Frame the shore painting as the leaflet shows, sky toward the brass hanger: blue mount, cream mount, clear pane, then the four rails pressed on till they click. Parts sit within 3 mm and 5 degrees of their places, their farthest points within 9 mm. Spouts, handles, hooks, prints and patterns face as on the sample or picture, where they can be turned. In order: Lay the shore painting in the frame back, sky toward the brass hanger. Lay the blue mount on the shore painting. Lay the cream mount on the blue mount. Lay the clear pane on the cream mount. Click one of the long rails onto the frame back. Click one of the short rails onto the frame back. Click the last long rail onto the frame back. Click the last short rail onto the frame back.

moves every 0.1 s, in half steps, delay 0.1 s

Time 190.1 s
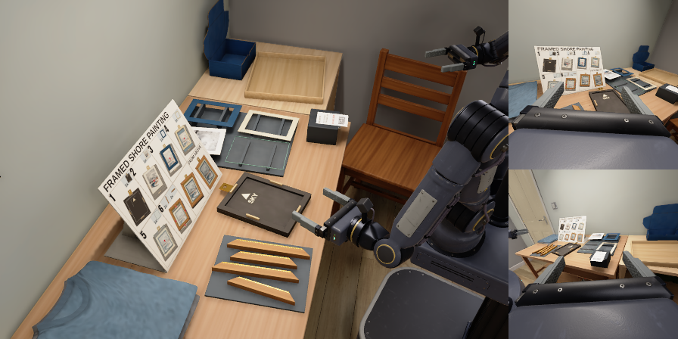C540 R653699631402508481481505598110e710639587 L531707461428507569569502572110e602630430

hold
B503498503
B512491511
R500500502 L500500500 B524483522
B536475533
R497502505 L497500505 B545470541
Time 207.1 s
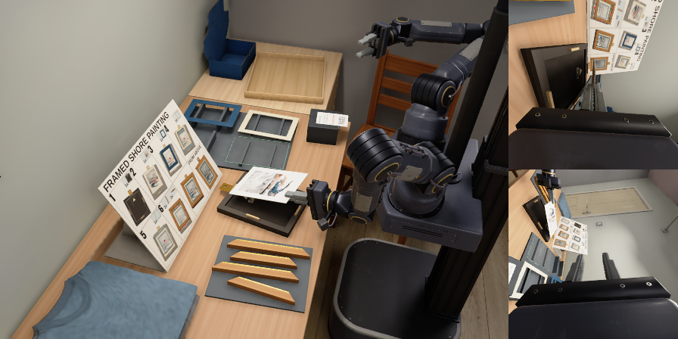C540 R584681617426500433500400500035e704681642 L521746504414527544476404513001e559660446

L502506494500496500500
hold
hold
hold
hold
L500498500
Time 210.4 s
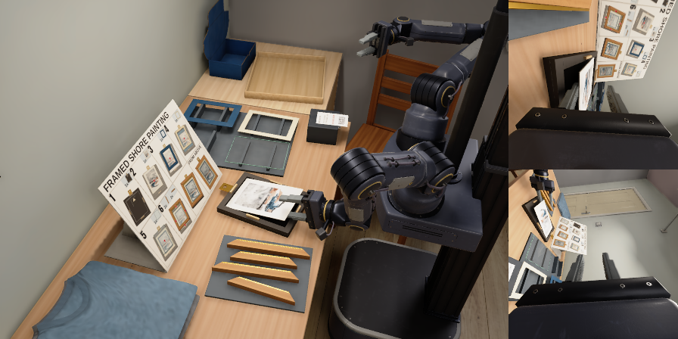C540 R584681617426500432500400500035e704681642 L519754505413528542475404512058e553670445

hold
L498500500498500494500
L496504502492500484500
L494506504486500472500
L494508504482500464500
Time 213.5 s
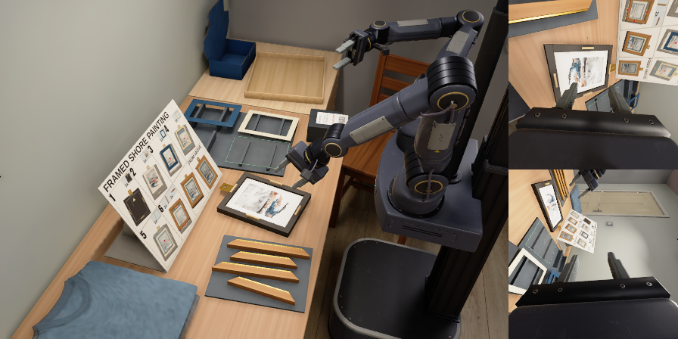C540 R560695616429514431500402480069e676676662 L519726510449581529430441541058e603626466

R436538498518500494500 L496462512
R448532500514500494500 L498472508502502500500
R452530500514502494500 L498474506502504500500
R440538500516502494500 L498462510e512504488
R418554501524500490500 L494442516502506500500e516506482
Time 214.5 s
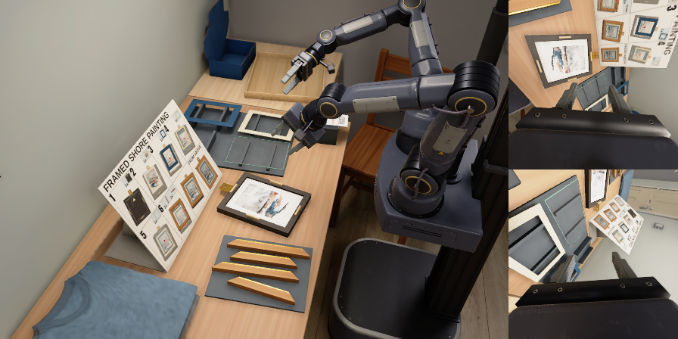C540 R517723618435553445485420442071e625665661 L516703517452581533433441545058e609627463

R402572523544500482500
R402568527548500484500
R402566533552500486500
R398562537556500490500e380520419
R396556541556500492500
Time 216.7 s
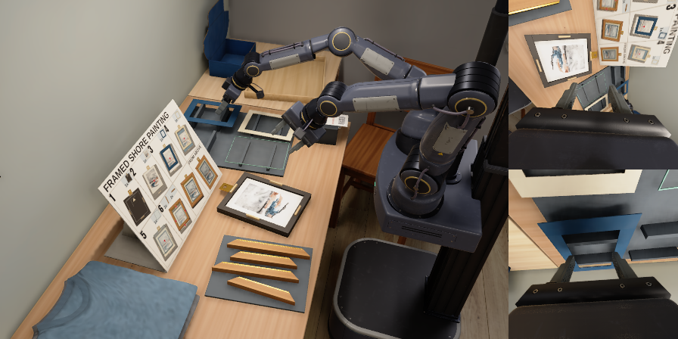C540 R464752636447584512477500403071e570678624 L516703517452581533433441545058e609628463

R488522504
R484530504
R486526504
R490520502
R494508502
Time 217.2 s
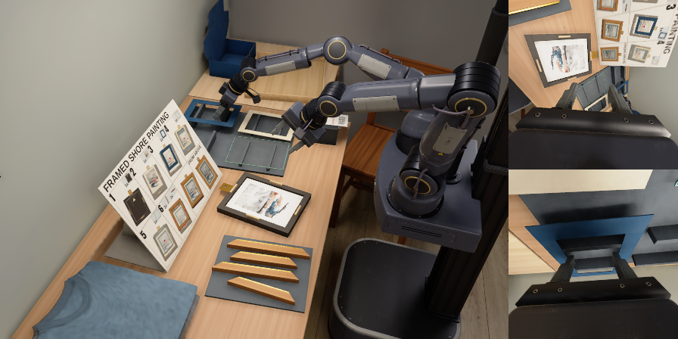C540 R461759637447584512477500403071e567687622 L516703517452581533433441545058e609628463

hold
R502500500
hold
hold
R502498500500500500514
hold
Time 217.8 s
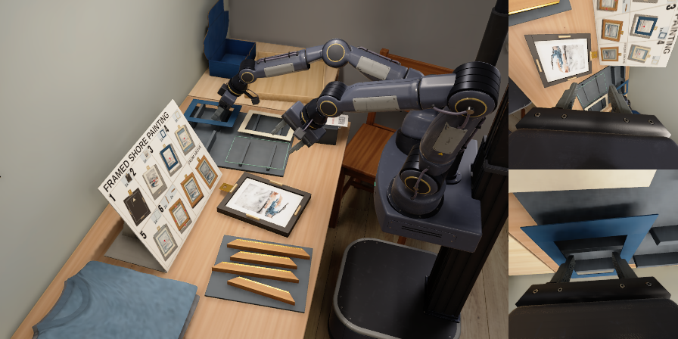C540 R460759637447584512477500403071e566688622 L516703517452581533433441545058e609628463

hold
hold
hold
hold
R504496500 L502500494
R504482498 L504510464500490500500
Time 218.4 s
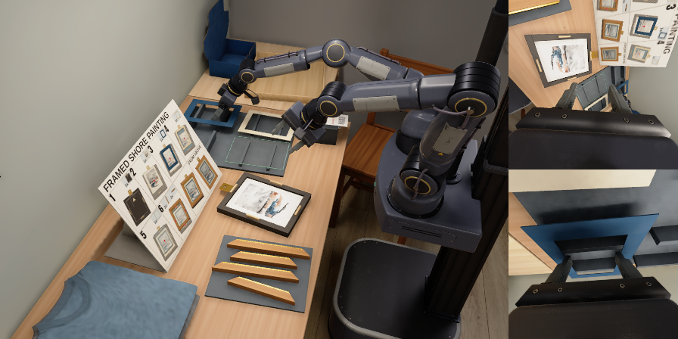C540 R460759637447584512477500403082e566688622 L516703517452581533433441545058e609628462

R506466494 L508522430500480500500
R518454480 L511532400500470502500
R532450466502502502500 L513538382500464502500
R548456446 L515540376498462500500
R562462426500504500500 L515542370498462500500e524506486
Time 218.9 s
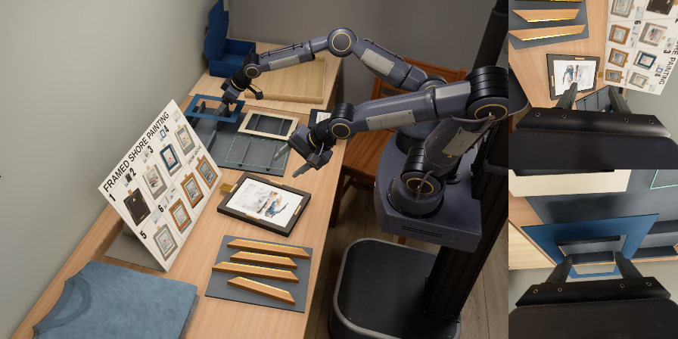C540 R466749630447583513477500403082e571672620 L518712491444581520424441526058e619629460

R573468414 L517542372500462500500e518506484
R575470404500504500500 L519542374500462500500e512506490
R575474400500506500500 L521542372498462500500e504502498
R573476396500506498500 L521540376498462500500e496500498
R571480392498506498500e532446430 L521536384500466500500e490500498
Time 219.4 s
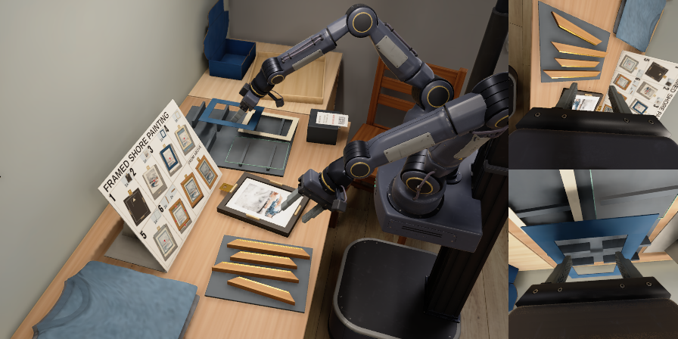C540 R485742605447583516472500404082e581650605 L523723458441581500419441499058e622630457

R567486390500506498500e530456428 L519532400500470500500e484500498
R563492388500506500500e526466420 L514522430498478500500e486500498
R559496386500506500500e525474414 L510512458498486500500e490500496
R555500386500506500500e523482414 L506504480
R553502386500506498500e521492416
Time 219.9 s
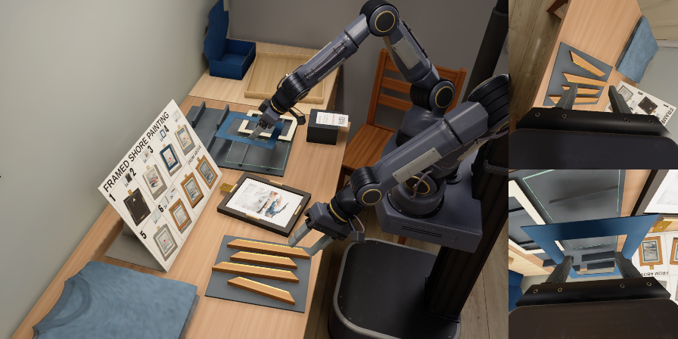C540 R500740576448583518467500406082e589641584 L526729441442581490421441485058e620631456

R549508382498506498500e519500416
R545512382500506500500e514508418
R537518382500508500500e508520418
R529526384500508500500
R517538384500506500500
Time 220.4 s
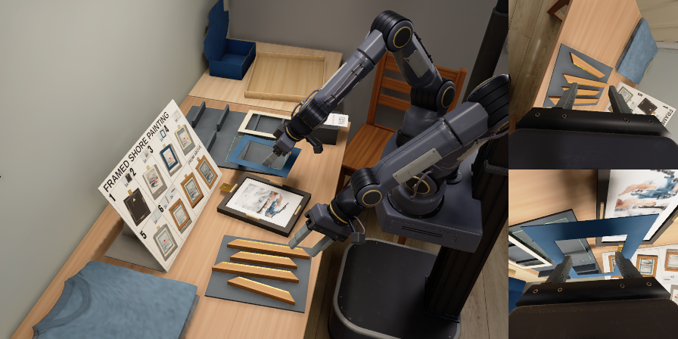C540 R511745541450584522460501408082e592644562 L526729441442581490421441485058e620631456

R507546386500506500500
R499550406498506500500
R494552424498504500500
R494540452
R496528474500502502500
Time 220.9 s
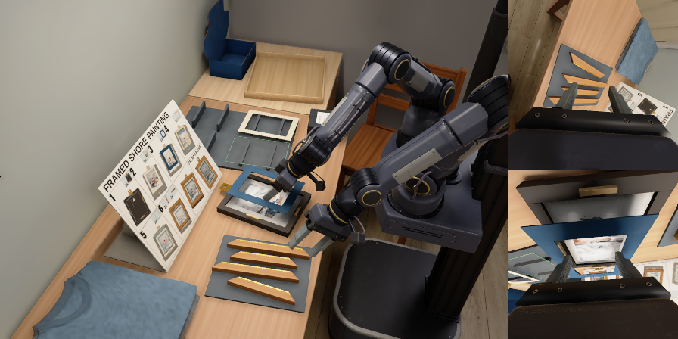C540 R510757522451584524457500410082e588659545 L526729441442581490421441485058e620631456

R500512492
hold
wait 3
L502496502
R500496502
hold
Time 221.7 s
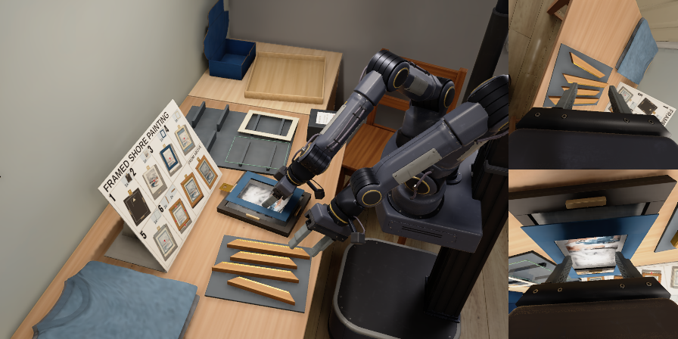C540 R510759520451584524456500410082e588661544 L526729442442581490421441485058e620631456

hold
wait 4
R502510502
R502520502
R502526502
R502522500
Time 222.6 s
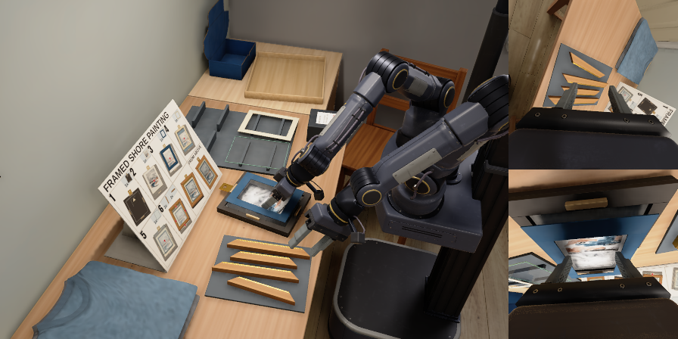C540 R510761521451584524456500410082e587663543 L526729441442581490421441485058e620631456

R502516500
R502508500
hold
R502500502
hold
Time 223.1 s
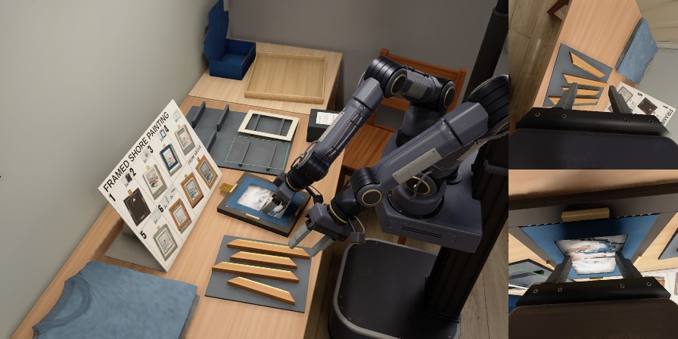C540 R510765521451584524456500410082e587665542 L526729441442581490421441485058e620631456

hold
R502498500498500498490
R502498500498500498490
R502498502500500500490
hold
hold
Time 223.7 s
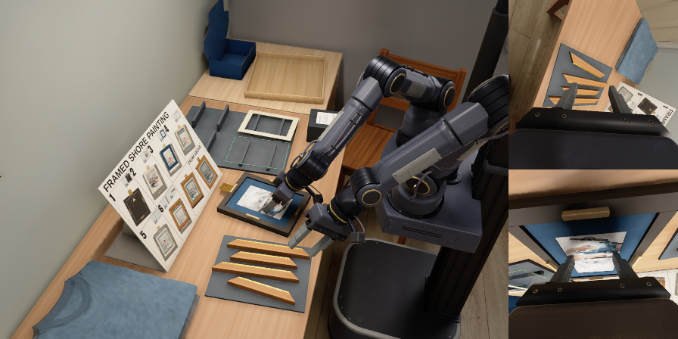C540 R510765521451584524456500410072e586664542 L526729441442581490421441485058e620631456

hold
R502488502
R502470504
R502456516500498500500
R504450536498498498500
R504450564498498496500
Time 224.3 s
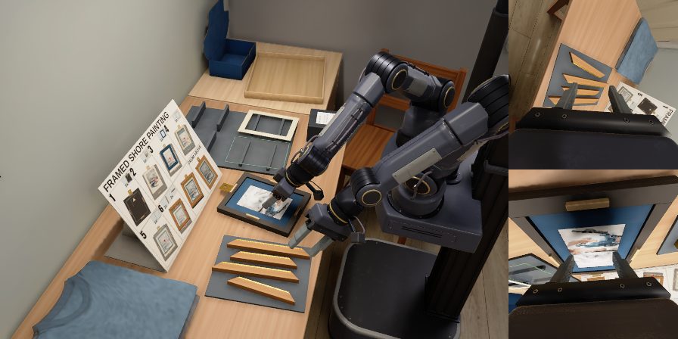C540 R510759523451584523457500410072e588658546 L526729441442581490421441485058e620631456

R503458592498496494500
R503470608498494494500e497448584
R505478618496494494500e495454590
R507482624496496494500e497460594
R507488624498496494500
